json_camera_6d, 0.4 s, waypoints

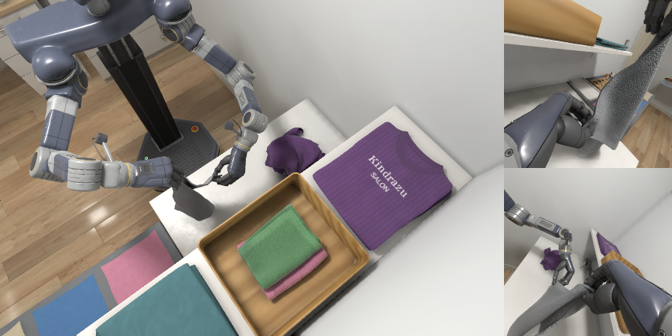R -225 24 867, 22 32 92, 92 -38 -9, 0, tips 17 44 122, 22 57 126, 4 54 124, -13 50 122, -28 52 109. L -128 29 1077, -76 42 50, -24 -89 39, 0, tips 15 -42 122, 21 -58 125, 4 -57 124, -13 -54 121, -28 -56 109. Base. Camera 1286, 0 -37 -93
{"right": {"position": [-0.225, 0.024, 0.867], "rotation": [-0.319, -0.868, 0.380, 0.921, -0.379, -0.092], "gripper": 0.000, "thumb": [0.017, 0.044, 0.122], "index": [0.022, 0.057, 0.126], "middle": [0.004, 0.054, 0.124], "ring": [-0.013, 0.050, 0.122], "little": [-0.028, 0.052, 0.109]}, "left": {"position": [-0.128, 0.029, 1.077], "rotation": [-0.608, -0.174, -0.775, -0.241, -0.890, 0.388], "gripper": 0.000, "thumb": [0.015, -0.042, 0.122], "index": [0.021, -0.058, 0.125], "middle": [0.004, -0.057, 0.124], "ring": [-0.013, -0.054, 0.121], "little": [-0.028, -0.056, 0.109]}, "base": [0.000, 0.000, 0.000]}

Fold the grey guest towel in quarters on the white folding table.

{"right": {"position": [-0.224, 0.033, 0.868], "rotation": [-0.133, -0.907, 0.400, 0.959, -0.221, -0.180], "gripper": 0.000, "thumb": [0.017, 0.058, 0.116], "index": [0.020, 0.043, 0.121], "middle": [0.004, 0.051, 0.122], "ring": [-0.013, 0.050, 0.122], "little": [-0.028, 0.052, 0.109]}, "left": {"position": [-0.106, 0.014, 1.059], "rotation": [-0.714, -0.109, -0.692, -0.282, -0.859, 0.426], "gripper": 0.000, "thumb": [0.017, -0.056, 0.116], "index": [0.020, -0.049, 0.121], "middle": [0.004, -0.054, 0.123], "ring": [-0.013, -0.055, 0.121], "little": [-0.028, -0.057, 0.109]}, "base": [0.000, 0.000, 0.000]}
